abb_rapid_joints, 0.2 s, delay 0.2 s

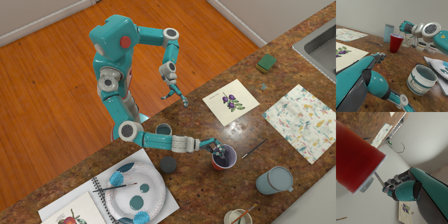R joints 79 55 -55 59 -82 18 74, 546 -351 158, 85 -50 -16, 52 85 13, 0, tips 11 25 82, 14 34 83, 2 33 82, -9 31 81, -18 30 72. L joints 83 20 -82 112 34 -39 124, 328 -149 101, -19 -89 -41, -98 21 0, 63, tips 10 25 69, 14 -87 70, 2 -88 71, -8 -88 68, -20 -83 55. Torso joints 327. Camera 391 -631 1028, -7 43 -90, 99 17 0
T_ROB_R: MoveAbsJ [79.5,55.2,-55.2,58.6,-81.6,17.6,74.5], vmax, fine, tool0;
T_ROB_R: g_MoveTo 0.0;
T_ROB_R: Set_thumb [10.6,24.6,82.2];
T_ROB_R: Set_index [14.3,33.9,83.2];
T_ROB_R: Set_middle [2.2,33.0,81.9];
T_ROB_R: Set_ring [-8.5,31.4,80.7];
T_ROB_R: Set_little [-17.7,30.4,72.5];
T_ROB_L: MoveAbsJ [82.7,19.8,-81.8,112.1,34.1,-38.7,123.8], vmax, fine, tool0;
T_ROB_L: g_MoveTo 63.4;
T_ROB_L: Set_thumb [10.2,24.6,69.1];
T_ROB_L: Set_index [13.9,-87.5,70.4];
T_ROB_L: Set_middle [2.2,-87.9,70.5];
T_ROB_L: Set_ring [-8.5,-87.9,68.0];
T_ROB_L: Set_little [-20.3,-82.7,54.7];
Set_torso [327.0];

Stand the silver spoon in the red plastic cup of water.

T_ROB_R: MoveAbsJ [77.9,53.1,-57.8,57.4,-84.4,15.9,74.9], vmax, fine, tool0;
T_ROB_R: Set_thumb [10.9,34.4,78.8];
T_ROB_R: Set_index [13.5,28.1,81.0];
T_ROB_R: Set_middle [2.2,32.7,81.7];
T_ROB_R: Set_ring [-7.9,28.7,79.4];
T_ROB_L: Set_thumb [10.2,24.7,69.0];
T_ROB_L: Set_index [13.9,-86.9,70.7];
T_ROB_L: Set_middle [3.0,-87.7,70.2];
T_ROB_L: Set_ring [-8.5,-88.0,67.9];
T_ROB_L: Set_little [-20.2,-83.0,53.6];
